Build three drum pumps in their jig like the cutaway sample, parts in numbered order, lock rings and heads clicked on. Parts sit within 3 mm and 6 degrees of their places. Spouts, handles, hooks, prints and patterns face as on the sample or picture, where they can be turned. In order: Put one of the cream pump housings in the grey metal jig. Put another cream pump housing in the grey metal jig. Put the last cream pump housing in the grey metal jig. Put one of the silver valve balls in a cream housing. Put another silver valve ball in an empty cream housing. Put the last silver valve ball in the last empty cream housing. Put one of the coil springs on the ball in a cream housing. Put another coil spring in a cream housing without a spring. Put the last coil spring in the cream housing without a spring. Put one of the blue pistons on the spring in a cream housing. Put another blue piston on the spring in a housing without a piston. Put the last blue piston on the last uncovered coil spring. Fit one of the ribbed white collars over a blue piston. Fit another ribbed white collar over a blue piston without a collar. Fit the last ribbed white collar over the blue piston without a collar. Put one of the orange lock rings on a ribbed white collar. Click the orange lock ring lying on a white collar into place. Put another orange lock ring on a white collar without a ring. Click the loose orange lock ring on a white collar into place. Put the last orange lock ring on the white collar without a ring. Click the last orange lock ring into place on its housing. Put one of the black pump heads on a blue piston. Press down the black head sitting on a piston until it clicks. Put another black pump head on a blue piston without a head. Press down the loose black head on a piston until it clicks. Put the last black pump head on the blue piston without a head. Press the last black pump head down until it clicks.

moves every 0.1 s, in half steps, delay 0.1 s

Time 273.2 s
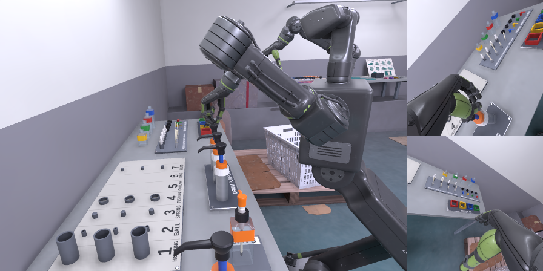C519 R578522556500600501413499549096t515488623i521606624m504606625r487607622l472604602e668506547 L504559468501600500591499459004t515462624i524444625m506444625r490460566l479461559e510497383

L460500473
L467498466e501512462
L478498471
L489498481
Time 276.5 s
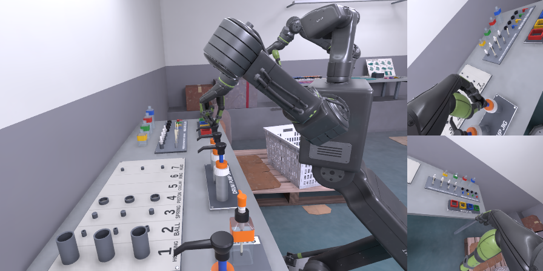C519 R578522556500600501413499549096t515488623i521606624m504606625r487607622l472604602e668506547 L506556457505600499591495459000t515458622i523446624m506446624r490460565l478461558e512499371

Lt501490496r500500497l501499497
Lt499507503i500497501m500496502r500500502l500500502
Lr500500502
L499494497t500512502i501492501m500491501l500501504
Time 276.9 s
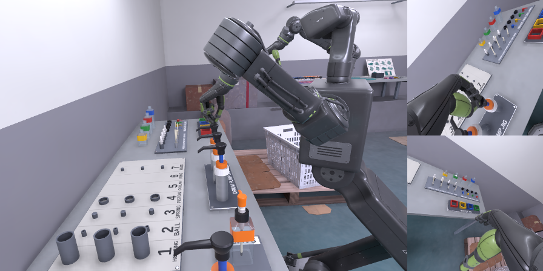C519 R578522556500600501413499549096t515488623i521606624m504606625r487607622l472604602e668506547 L506556457505600499591495459000t515458623i523446625m506446624r491460563l479461557e512498371

L497476491t500521500i501481500m500481500r500500502l500500502
L493456481501500503500t500530500i500475500m500472500
L487438462t500536500i500465500m500468501
L482430447t500534499i500465499m500465500
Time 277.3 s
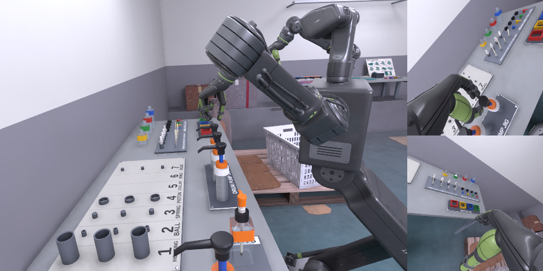C519 R578522556500600500413499549096t515488623i521606624m504606625r487607622l472604602e668506547 L505549454504600499591496459045t515483625i524424626m506423626r491460566l479461560e515499366

L481430439501500503500t500523498e526512443
L479432435m500487499e528512444
L479438435501500503500
L479448438501500503500
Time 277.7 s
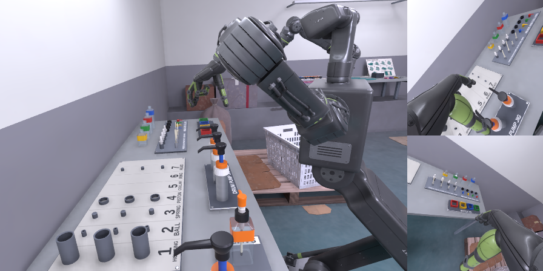C519 R578522555500600501413499549096t515488623i521606624m504606625r487607622l472604602e668506547 L501534441502600500591498459096t515511623i524396625m506394625r491460566l479461560e520502354

L483470450e498534470
L487490465499500502500
L491500482
hold
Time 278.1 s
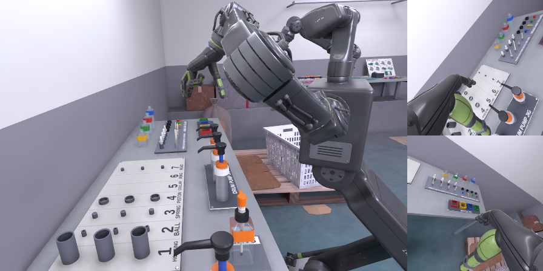C519 R578522555500600501413499549096t515488623i521606624m504606625r487607622l472604602e668506548 L497528431501600500591500459096t515512623i524396625m506394625r491460566l479461560e520508349

hold
hold
hold
hold
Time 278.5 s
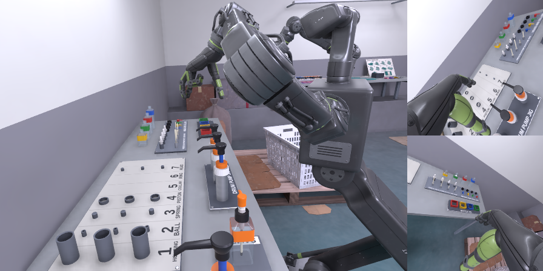C519 R578522555500600501413499549096t515488623i521606624m504606625r487607622l472604602e668506548 L497528431500600500591500459096t515512623i524396625m506394625r491460566l479461560e520508349

hold
hold
hold
hold
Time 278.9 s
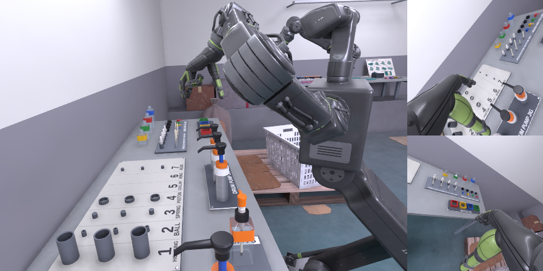C519 R578522555500600501413499549096t515488623i521606624m504606625r487607622l472604602e668506547 L497528431500600500591500459096t515512623i524396625m506394625r491460566l479461560e520508349

hold
hold
hold
hold
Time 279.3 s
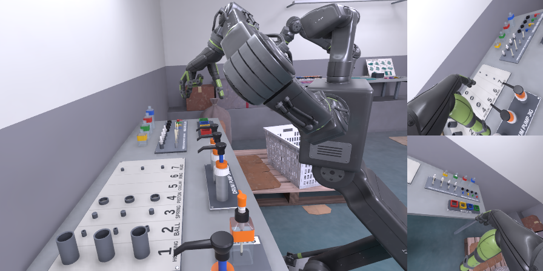C519 R578522555500600501413499549096t515488623i521606624m504606625r487607622l472604602e668506547 L497528431500600500591500459096t515512623i524396625m506394625r491460566l479461560e520508349

done
